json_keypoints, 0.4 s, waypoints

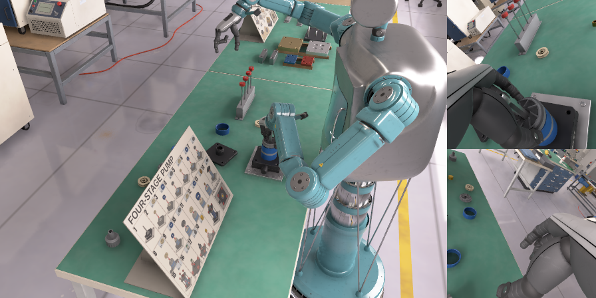R 508 -384 1107, -4 13 -99, 94 35 0, 45, tips 15 6 124, 15 87 126, 6 43 74. L 333 -37 911, -14 -8 -99, -53 85 0, 34, tips 15 -13 124, 15 -79 125, 6 -44 63. Base. Camera 457 1137 1783, 3 -79 -62, -100 -4 0
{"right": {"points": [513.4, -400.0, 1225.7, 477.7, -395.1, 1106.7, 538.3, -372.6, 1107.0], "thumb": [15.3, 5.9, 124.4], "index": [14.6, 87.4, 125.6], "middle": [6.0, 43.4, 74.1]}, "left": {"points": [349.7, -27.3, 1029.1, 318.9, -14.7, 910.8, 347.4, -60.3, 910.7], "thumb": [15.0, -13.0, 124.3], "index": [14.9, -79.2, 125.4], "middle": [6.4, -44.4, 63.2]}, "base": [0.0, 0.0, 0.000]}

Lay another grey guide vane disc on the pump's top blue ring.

{"right": {"points": [513.5, -399.7, 1225.5, 477.8, -394.8, 1106.5, 538.3, -372.4, 1106.8], "thumb": [15.2, 6.0, 124.4], "index": [14.6, 87.6, 125.6], "middle": [6.1, 43.3, 73.9]}, "left": {"points": [350.2, -27.1, 1023.4, 323.4, -20.8, 905.0, 343.9, -53.6, 904.9], "thumb": [16.2, -29.9, 122.2], "index": [16.8, -62.8, 122.5], "middle": [6.4, -44.5, 63.1]}, "base": [-0.2, -0.2, 0.000]}
